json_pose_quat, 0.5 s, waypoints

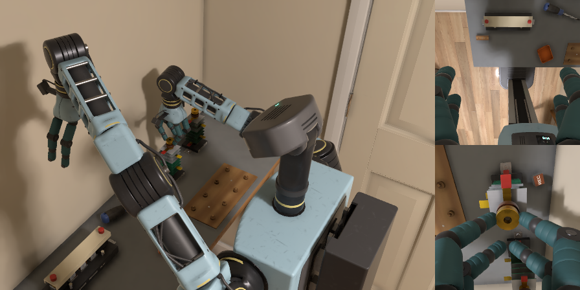R 597 -367 159, 0 -4 -100, 100 -7 0, 21, tips 18 -18 131, 19 19 131, -19 9 128, -19 -9 128. L 505 118 514, 0 0 -100, 0 -100 0, 112, tips 19 66 131, 19 -66 131, -19 -66 131, -19 66 131. Base. Camera -214 786 1302, 38 -67 -64, -86 -51 3
{"right": {"position": [0.597, -0.367, 0.159], "rotation": [0.012, 0.731, 0.682, -0.013], "gripper": 0.021, "thumb": [0.018, -0.018, 0.131], "index": [0.019, 0.019, 0.131], "middle": [-0.019, 0.009, 0.128], "ring": [-0.019, -0.009, 0.128]}, "left": {"position": [0.505, 0.118, 0.514], "rotation": [0.001, -1.000, 0.000, 0.001], "gripper": 0.112, "thumb": [0.019, 0.066, 0.131], "index": [0.019, -0.066, 0.131], "middle": [-0.019, -0.066, 0.131], "ring": [-0.019, 0.066, 0.131]}, "base": [0.000, 0.000, 0.000]}

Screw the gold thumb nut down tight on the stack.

{"right": {"position": [0.581, -0.353, 0.159], "rotation": [0.002, 0.993, 0.119, -0.018], "gripper": 0.006, "thumb": [0.018, -0.009, 0.128], "index": [0.019, 0.007, 0.127]}, "left": {"rotation": [0.000, -1.000, 0.000, 0.000]}}
